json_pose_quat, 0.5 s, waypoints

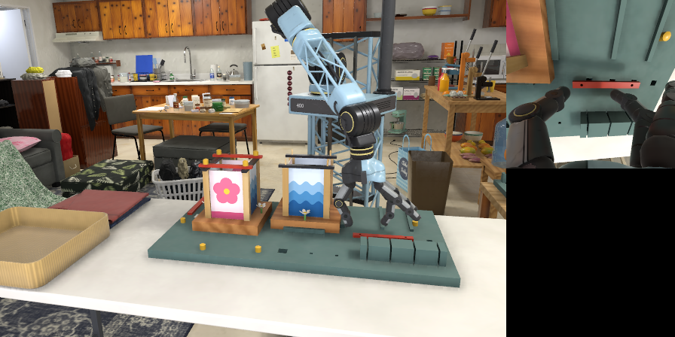R 633 492 80, -5 9 -99, -48 87 11, 73, tips 0 -49 176, 30 125 157, 0 47 178, -30 125 157. Base. Camera 1642 988 542, -71 -64 -27, -66 75 -3
{"arm": {"position": [0.633, 0.492, 0.080], "rotation": [0.012, 0.251, -0.967, -0.052], "gripper": 0.073, "thumb": [0.000, -0.049, 0.176], "index": [0.030, 0.125, 0.157], "middle": [0.000, 0.047, 0.178], "ring": [-0.030, 0.125, 0.157]}, "base": [0.000, 0.000, 0.000]}

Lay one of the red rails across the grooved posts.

{"arm": {"position": [0.633, 0.493, 0.056], "thumb": [0.000, -0.050, 0.176]}}
